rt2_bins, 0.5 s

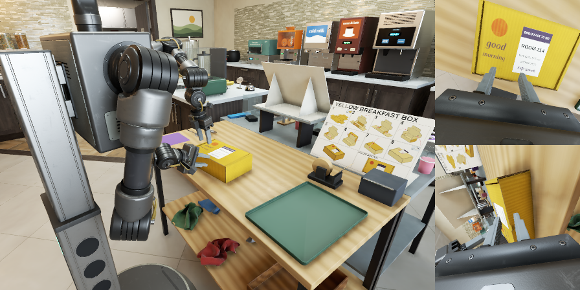R 378 -54 881, 91 1 -42, -42 0 -91, 26. L 457 38 926, 21 0 -98, 1 -100 0, 47. Base. Camera -181 -748 1349, 61 68 -41, 73 -68 -2

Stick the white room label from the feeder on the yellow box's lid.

0 134 55 155 128 129 129 88 132 203 156 128 127 128 79 128 128 128
